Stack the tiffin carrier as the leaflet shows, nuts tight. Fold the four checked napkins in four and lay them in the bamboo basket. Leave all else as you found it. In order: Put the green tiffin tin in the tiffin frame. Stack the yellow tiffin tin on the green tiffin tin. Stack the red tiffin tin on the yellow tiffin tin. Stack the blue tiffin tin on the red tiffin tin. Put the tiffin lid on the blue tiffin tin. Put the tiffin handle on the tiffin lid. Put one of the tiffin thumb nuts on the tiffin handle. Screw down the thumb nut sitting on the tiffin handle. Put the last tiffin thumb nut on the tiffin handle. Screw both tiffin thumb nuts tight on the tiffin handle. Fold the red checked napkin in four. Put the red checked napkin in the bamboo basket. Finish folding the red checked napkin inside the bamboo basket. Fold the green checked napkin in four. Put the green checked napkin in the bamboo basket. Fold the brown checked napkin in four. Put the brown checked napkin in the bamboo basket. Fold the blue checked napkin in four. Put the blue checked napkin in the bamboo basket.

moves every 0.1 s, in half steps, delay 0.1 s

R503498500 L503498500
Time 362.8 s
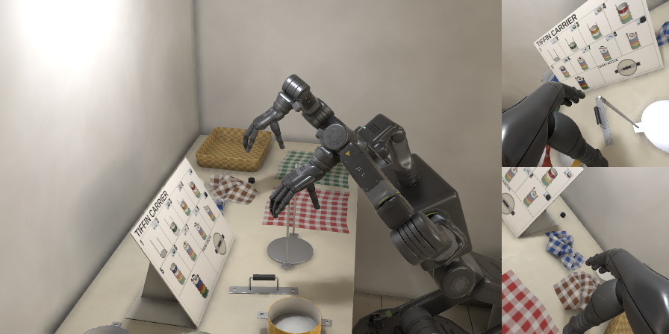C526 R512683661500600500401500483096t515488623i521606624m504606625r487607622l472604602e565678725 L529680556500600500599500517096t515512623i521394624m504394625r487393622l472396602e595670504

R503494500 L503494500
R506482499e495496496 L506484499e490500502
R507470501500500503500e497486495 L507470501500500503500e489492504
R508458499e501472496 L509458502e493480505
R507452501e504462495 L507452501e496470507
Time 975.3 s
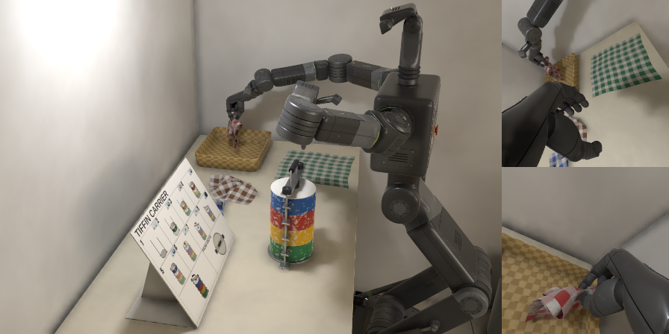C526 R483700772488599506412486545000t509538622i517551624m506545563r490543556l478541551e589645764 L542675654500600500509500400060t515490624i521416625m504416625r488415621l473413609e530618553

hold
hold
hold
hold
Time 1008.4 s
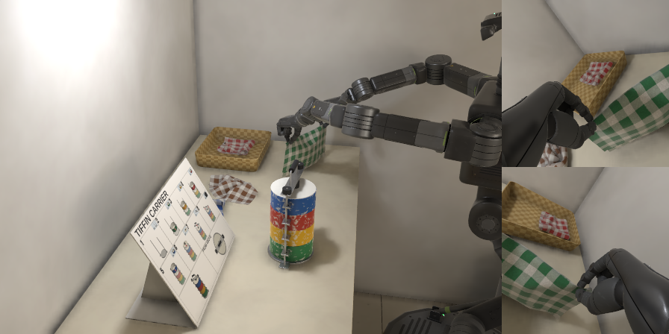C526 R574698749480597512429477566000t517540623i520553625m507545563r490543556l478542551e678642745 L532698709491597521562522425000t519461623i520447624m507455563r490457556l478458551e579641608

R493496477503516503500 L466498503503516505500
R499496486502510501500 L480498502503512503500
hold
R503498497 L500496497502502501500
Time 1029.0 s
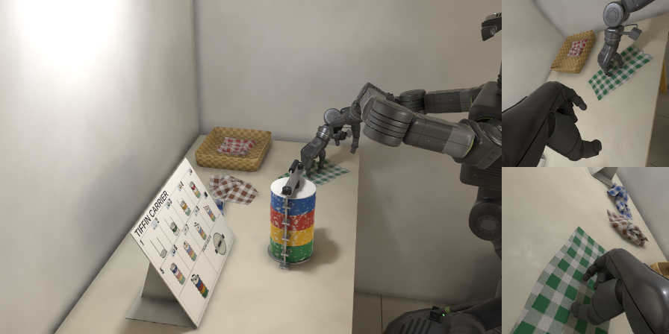C526 R562734713500600500423500436024t515519624i515574626m507543575r490540566l479539560e653667723 L576675645500600500556500417036t515488625i515418626m506456574r490460566l479461560e582616547

hold
Ri499501499
Rt500505500i500495500
hold
Ri500496500
Rt500505500i500494500
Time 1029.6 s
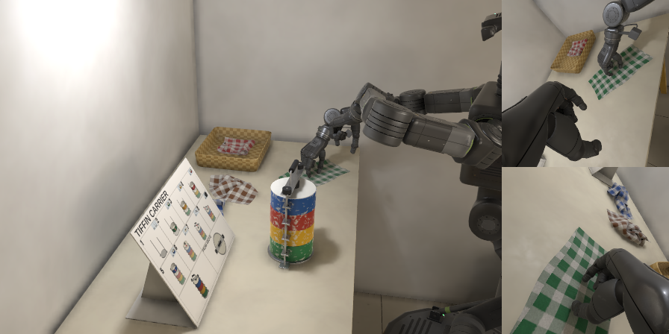C526 R562734713500600500423500436019t515522624i515570626m507543575r490540566l479539560e653667723 L576676645500600500556500417036t515488625i515418626m506456574r490460566l479461560e581616547

Rt500505500
hold
Rt500502499i500497499
Rt500507498i500493498m500500498r500500498l500500499
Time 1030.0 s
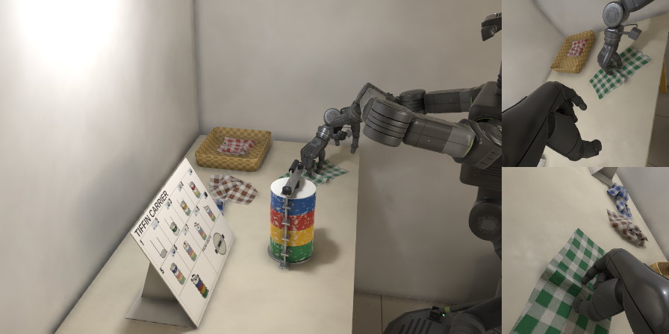C526 R562734713500600500423500436013t515526624i515566625m507543575r490540566l479539560e653667723 L576675645500600500556500417036t515488625i515418626m506456574r490460566l479461560e581616547

Rt500511497i501489497m500500497r500500497l501500497
Rm500500497
Rt501506499m500500497r500500497l501501497
Rm500500497r500500497l501501497
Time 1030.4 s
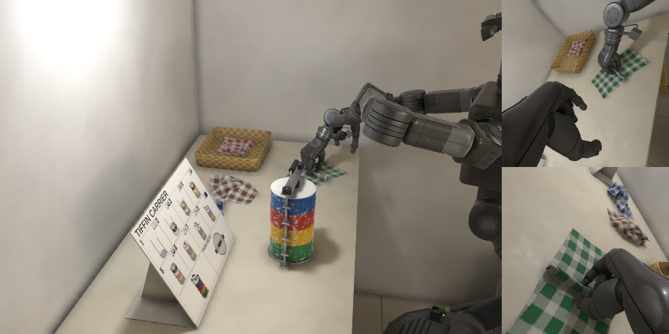C526 R562734713500600500423500436002t515534622i516558623m507543571r490540563l479539557e653667723 L576675645500600500556500417036t515488625i515418626m506456574r490460566l479461560e582616547

Rt500502500i500498500m500500497
Rt500500501i500500501m500500497r500500497l500500498
Rt500499501i500501501m500500497r500501498
Rm500501498l499501499
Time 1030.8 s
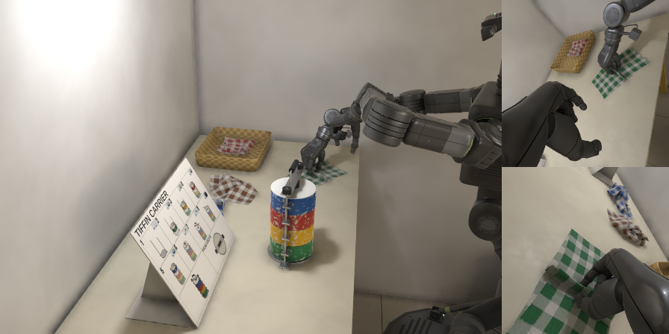C526 R562734713500600500423500436002t515534623i516558624m507543568r490540560l479540554e653667723 L576675645500600500556500417036t515488625i515418626m506456574r490460566l479461560e582616547

Rm499500500r500501501l500500501
Rt500501500i500499500m499500502r500500502l500500502
Rt501507498i501493498
Rt501514496i502486495m500501500r499500500l500500499
Rt502518494i503482493m500500497r499501497
Rl501501498
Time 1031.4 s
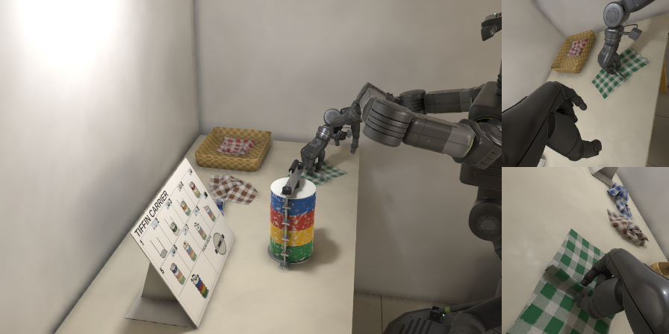C526 R562734713500600500423500436001t515535623i516557624m506544568r490541561l478540555e653667723 L576675645500600500556500417036t515488625i515418626m506456574r490460566l479461560e582616547

Ri503483493m500500497l501501498
Rt501515494m500501497r500501498l500501498
Ri502486494r500501498
Rr500501498l500501498
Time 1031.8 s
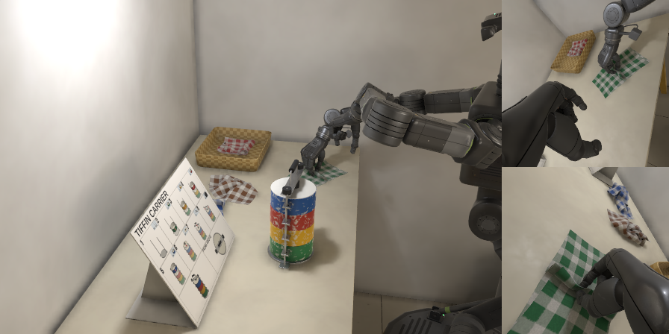C526 R562734713500600500423500436000t516538622i517553623m506545564r490542558l478541552e653667723 L576675645500600500556500417036t515488625i515418626m506456574r490460566l479461560e582616547

hold
Rt502516494
hold
Ri503485494
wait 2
Rt501517494i501485493
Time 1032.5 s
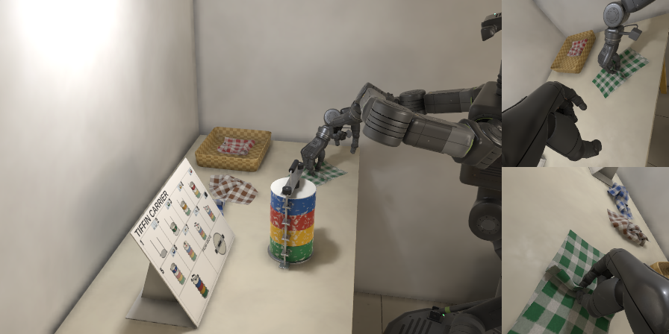C526 R562734713500600500423500436000t517538623i519552624m506545563r490543556l478542551e653667723 L576675645500600500556500417036t515488625i515418626m506456574r490460566l479461560e582616547

hold
hold
Ri502484493
hold
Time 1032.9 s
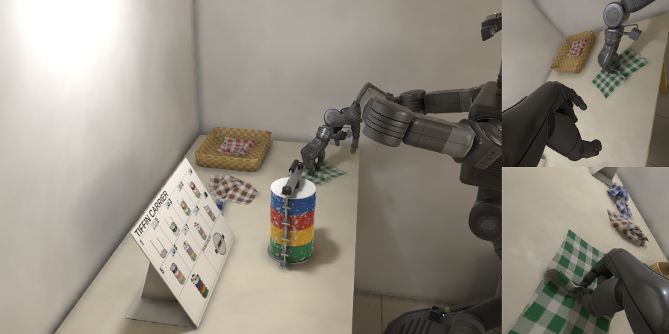C526 R562734713500600500423500436000t516538623i518553624m506545563r490543556l478542551e653667723 L576675645500600500556500417036t515488625i515418626m506456574r490460566l479461560e582616547

R503494500
R504484498t501517493
R503470500
R503456503e506470515
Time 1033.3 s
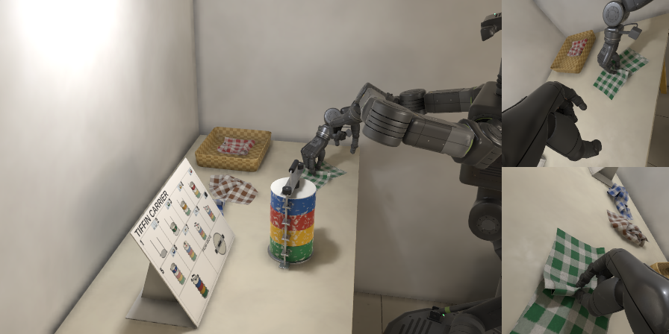C526 R562732713500600500423500436000t515539623i522551624m506545563r490543556l478542551e653666724 L576676646500600500556500417036t515488625i515418626m506456574r490460566l479461560e582616547

R503450500499502502500
R503446500499504502500
R503448500497504500500
R502448501499504502500
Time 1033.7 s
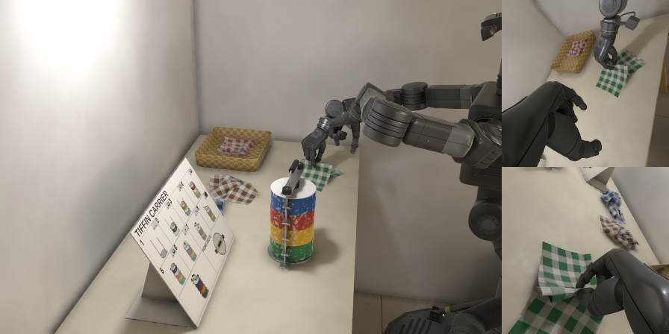C526 R562722713500600500422500438000t515539623i522551624m506545563r490543556l478542551e655660728 L576675645500600500556500417036t515488625i515418626m506456574r490460566l479461560e582616547

R503450500499504502500
R503450500499504502500t503517494
R503448500499508502500
R503446503497512503500
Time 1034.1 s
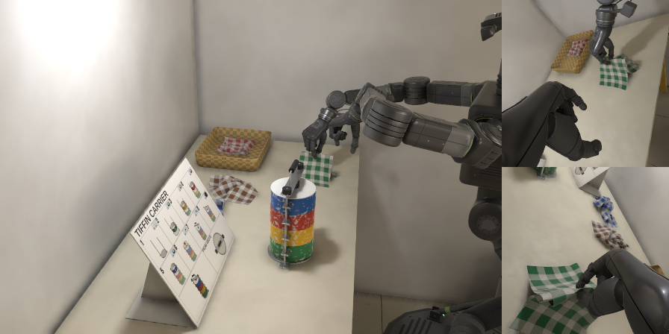C526 R562713713499600499420498441000t515540623i522552624m506545563r490543556l478542551e657655731 L576675645500600500556500417036t515488625i515418626m506456574r490460566l479461560e582616547

R503446505497516503500i498484492e516466518
R502446507497518503500t503517493
R501446508497518503500i499483492
R500452510497518503500
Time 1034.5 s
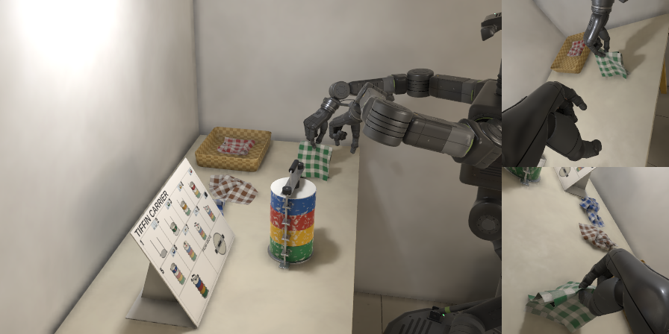C526 R562702714496600498413496450000t511540623i517553624m506545563r490543556l478542551e660649734 L576675645500600500556500417036t515488625i515418626m506456574r490460566l479461560e582616547

R500456513498520506500
R501464511498522506500i501482492
R503468513499524507500
R501474514501528506500
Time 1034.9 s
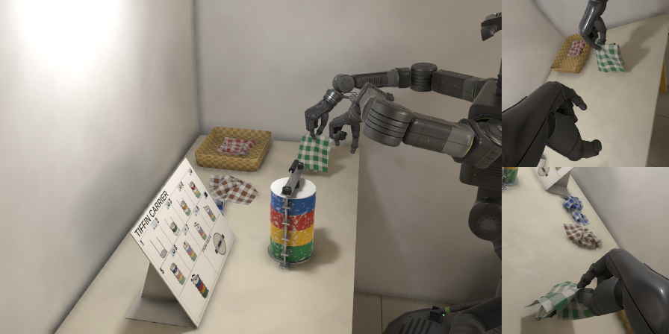C526 R561695716492600497407492464000t512539623i519552625m506545563r490543556l478542551e664645737 L576676646500600500556500417036t515488625i515418626m506456574r490460566l479461560e582616547

R502474517501528506500t505518493e515466510
R503476518501528506500
R505474519501528506500
R507476523501530506500
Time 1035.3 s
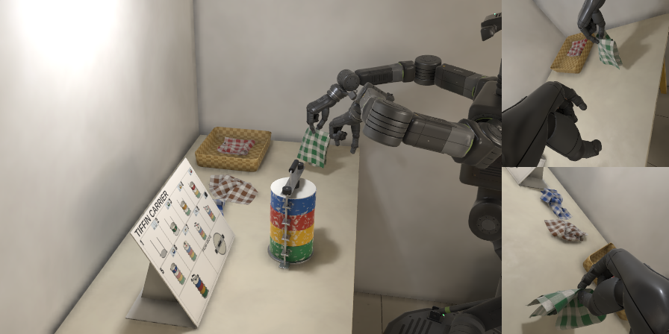C526 R561691720488599500402488482000t512539623i518552625m506545563r490543556l478542551e667638739 L576676646500600500556500417036t515488625i515418626m506456574r490460566l479461560e582616547

R507478526501528506500
R507480526499528507500
R506480528499528507500
R507480529501530506500
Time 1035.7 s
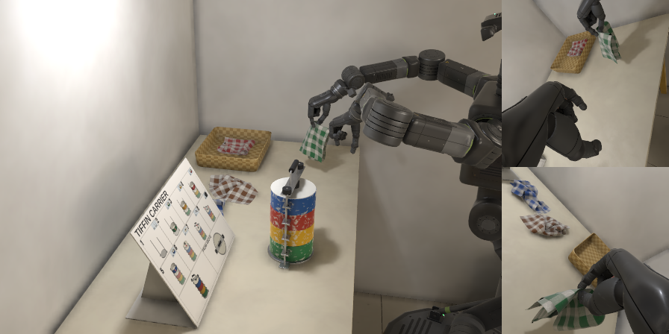C526 R562687725484599502401484501000t512539623i518552625m506545563r490543556l478542551e670634741 L576675646500600500556500417036t515488625i515418626m506456574r490460566l479461560e582616547

R507484532501528506500
R509486533501528506500
R509486536501528506500e510486503
R508486538501530506500
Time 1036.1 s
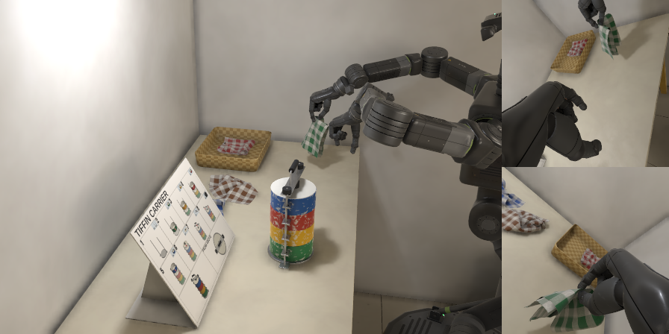C526 R563684732481598506404480520000t512539623i518552625m506545563r490543556l478542551e672632742 L576676646500600500556500417036t515488625i515418626m506456574r490460566l479461560e581617547

R508490538501528506500
R510494539501528506500
R511496534499524504500
R508496528499518504500
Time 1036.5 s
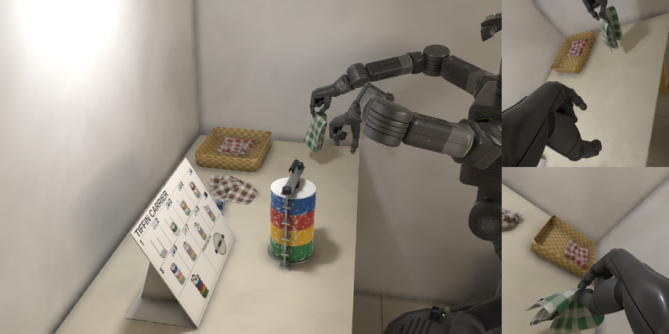C526 R564683740479597509410477538000t512539623i518552625m506545563r490543556l478542551e674632742 L576675646500600500556500417036t515488625i515418626m506456574r490460566l479461560e582617547

R505496517500512503500
hold
hold
hold
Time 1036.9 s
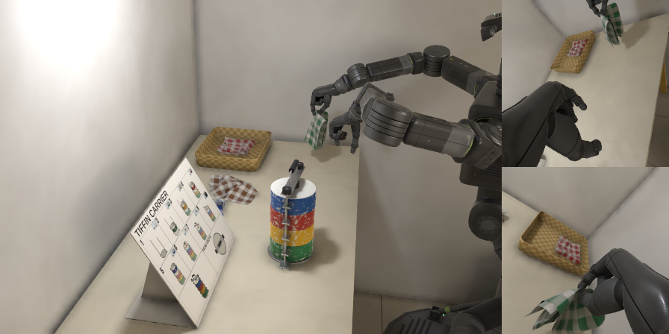C526 R565683742478597511413476542000t512539623i518552625m506545563r490543556l478542551e674632742 L576675646500600500556500417036t515488625i515418626m506456574r490460566l479461560e582617547

hold
hold
R503498497
hold
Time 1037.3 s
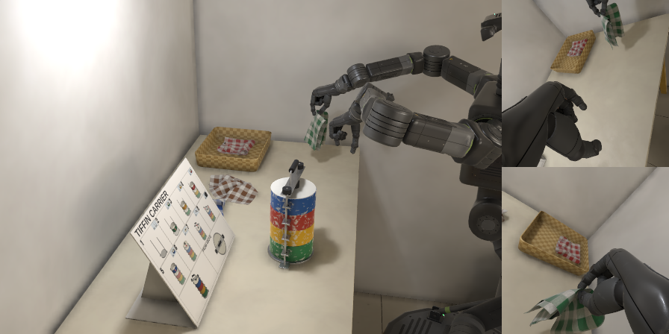C526 R565683742478597511413476542000t512539623i518552625m506545563r490543556l478542551e674632742 L576675646500600500556500417036t515488625i515418626m506456574r490460566l479461560e582617547

hold
R503498500
hold
hold
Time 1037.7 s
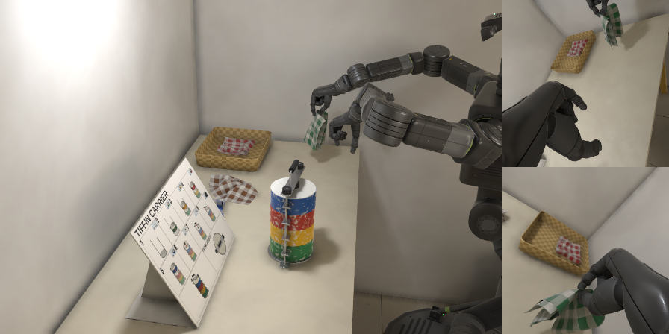C526 R565683742478597511413476542000t512539623i518552625m506545563r490543556l478542551e674632742 L576675646500600500556500417036t515488625i515418626m506456574r490460566l479461560e582617547

hold
hold
hold
hold
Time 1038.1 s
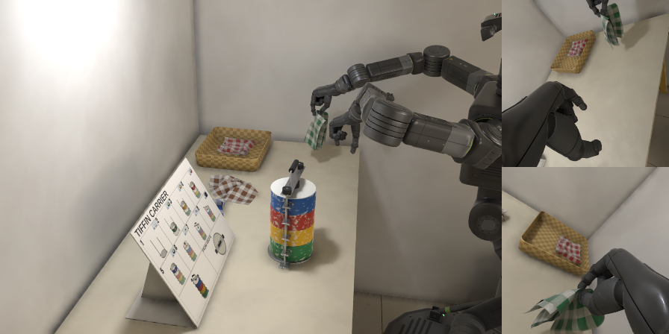C526 R565683742478597511413476542000t512539623i518552625m506545563r490543556l478542551e674632742 L576675646500600500556500417036t515488625i515418626m506456574r490460566l479461560e582617547

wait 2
B502500501
B508501503
B518502505
B530503508
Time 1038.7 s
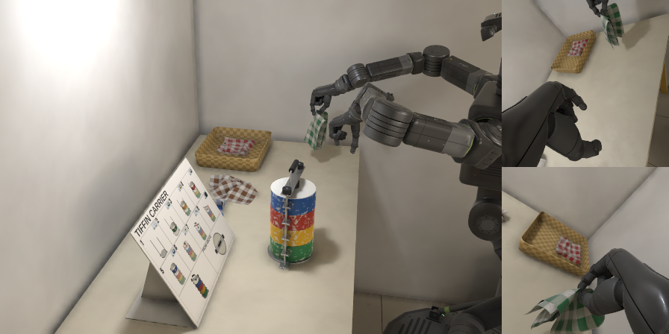C526 R563683742478597511413475542000t512539623i518552625m506545563r490543556l478542551e670632744 L575675646500600500557500418036t515488625i515418626m506456574r490460566l479461560e579617548

B539504512
B547506515
B552507516
B557507517
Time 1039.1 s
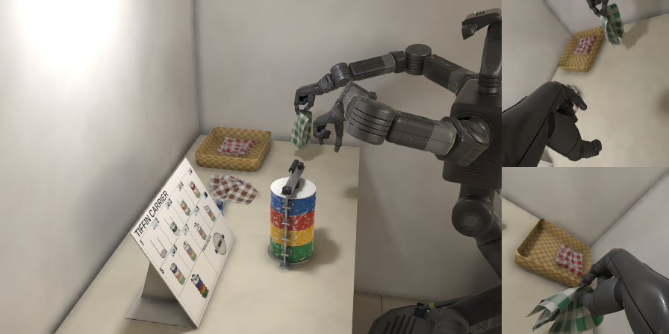C526 R542683745478597510411476538000t512539623i518552625m506545563r490543556l478542551e648632750 L558675649500600500560500420036t515488625i515418626m506456574r490460566l479461560e565617551

B559507518
B559507518
B556507517
B553506517
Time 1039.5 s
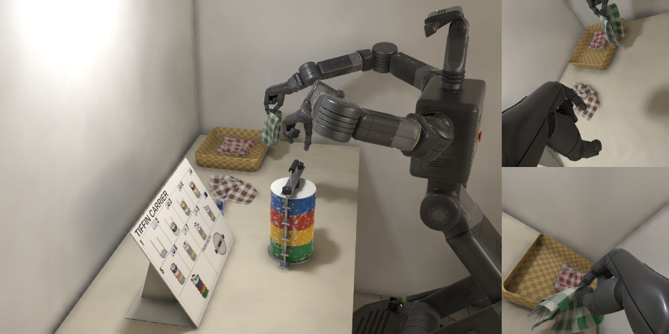C526 R513683747477597508409476534000t512539623i518552625m506545563r490543556l478542551e618632758 L533676652500600500564500423036t515488625i515418626m506456574r490460566l479461560e545617554

B547506515
B540505513
B532504510
B522502507
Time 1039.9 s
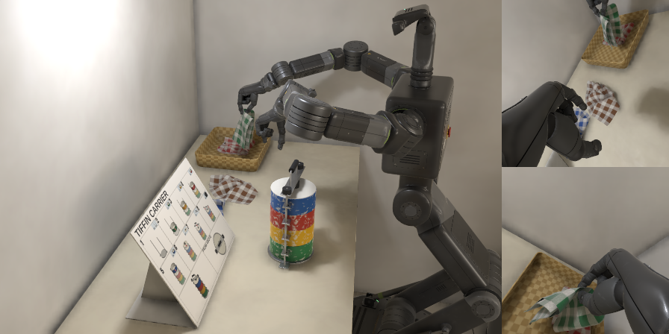C526 R490683747477597508408476530000t512539623i518552625m506545563r490543556l478542551e597632763 L514676653500600500567500426036t515488625i515418626m506456574r490460566l479461560e532616556

B511501503
hold
hold
hold
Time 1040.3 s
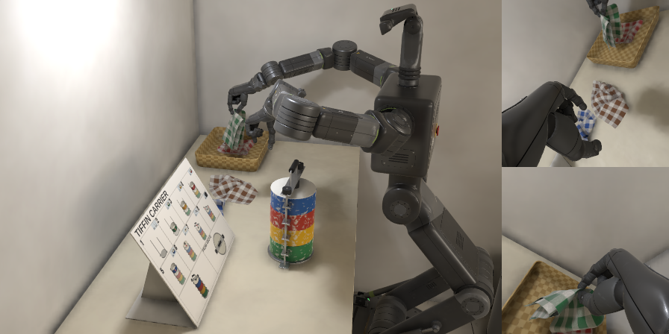C526 R485683747477597507407476529000t512539623i518552625m506545563r490543556l478542551e594632763 L511675653500600500568500426036t515488625i515418626m506456574r490460566l479461560e530616556

R497502500
hold
hold
hold
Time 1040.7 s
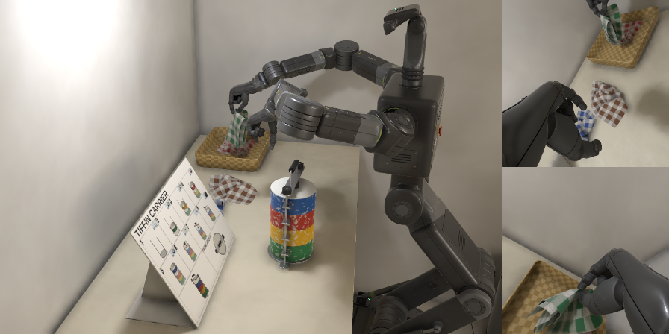C526 R485683747477597507407476529000t512539623i518552625m506545563r490543556l478542551e593632763 L510676653500600500568500426036t515488625i515418626m506456574r490460566l479461560e530617556

hold
hold
hold
hold
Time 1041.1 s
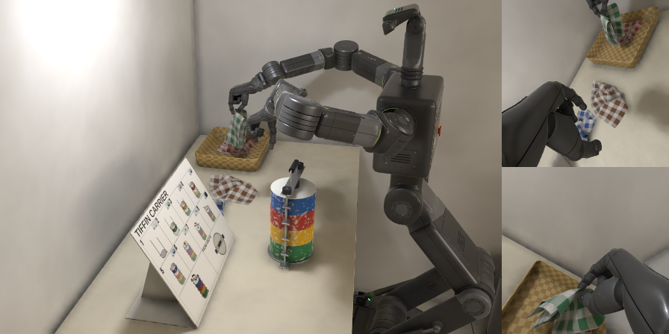C526 R485683747477597507408476529000t512539623i518552625m506545563r490543556l478542551e593632763 L511675653500600500568500426036t515488625i515418626m506456574r490460566l479461560e530617556

hold
hold
hold
hold
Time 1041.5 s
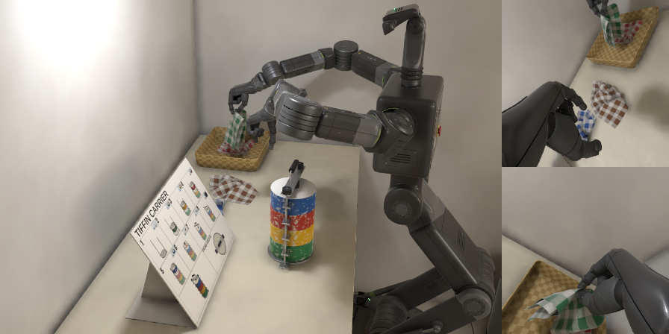C526 R485683747477597507407476529000t512539623i518552625m506545563r490543556l478542551e593632763 L510676653500600500568500426036t515488625i515418626m506456574r490460566l479461560e530617556

hold
hold
hold
hold
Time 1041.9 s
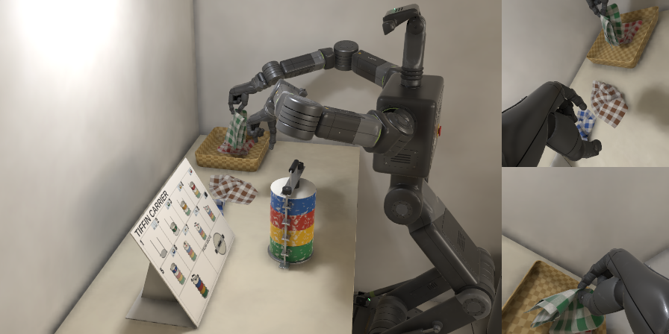C526 R485683747477597507407476529000t512539623i518552625m506545563r490543556l478542551e593632763 L510675653500600500568500426036t515488625i515418626m506456574r490460566l479461560e530617556

hold
hold
hold
hold
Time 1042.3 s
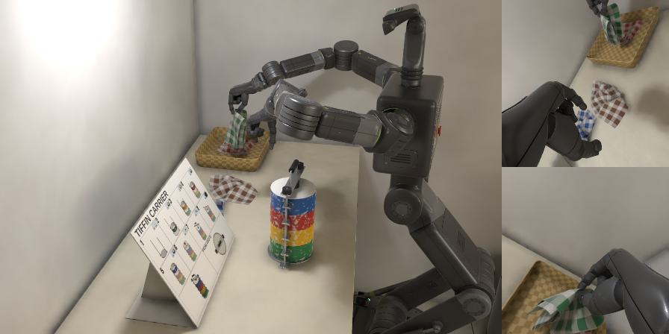C526 R485683747477597507407476529000t512539623i518552625m506545563r490543556l478542551e593632763 L510675653500600500568500426036t515488625i515418626m506456574r490460566l479461560e530617556

hold
hold
hold
hold
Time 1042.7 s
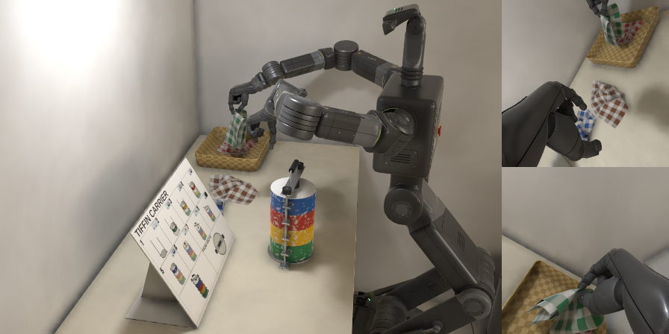C526 R485683747477597507407476529000t512539623i518552625m506545563r490543556l478542551e593632763 L510675653500600500568500426036t515488625i515418626m506456574r490460566l479461560e530617556

hold
R510500498500502497500
R518502494498502496500
R526504490496504492500
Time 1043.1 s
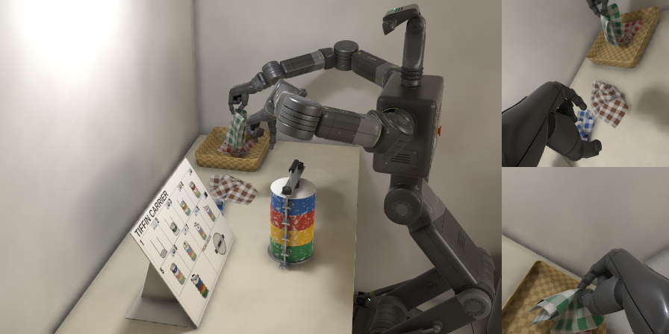C526 R486684747478597507407477530000t512539623i518552625m506545563r490543556l478542551e594632763 L510675653500600500568500426036t515488625i515418626m506456574r490460566l479461560e530617556

R530508488496506489500
R529512487495506488500
R527514489495506488500
R526516490496506489500
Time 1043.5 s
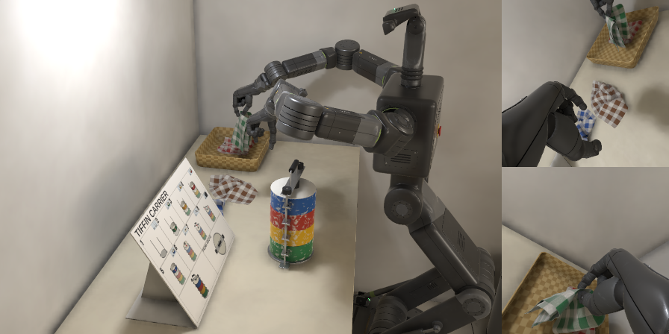C526 R491686744485599505407484534000t512539623i518552625m506545563r490543556l478542551e595632764 L511675653500600500568500426036t515488625i515418626m506456574r490460566l479461560e530617556

R525518492496506489500
R522522492498504490500
R521524494498502490500
R518528494498502493500
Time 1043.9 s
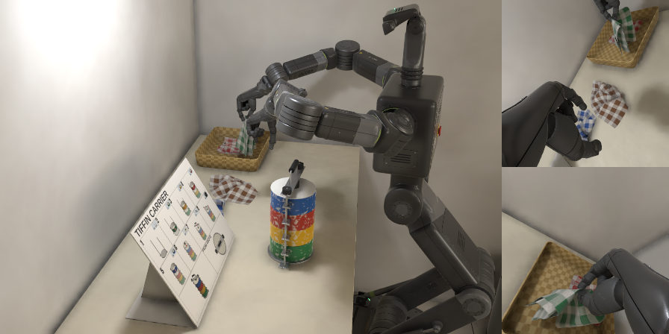C526 R496690743492600503408491537000t512539623i518552625m506545563r490543556l478542551e595633764 L510675653500600500568500426036t515488625i515418626m506456574r490460566l479461560e530617556

R517528495498502493500e500502500
R514524496
R508516496498500496500
hold
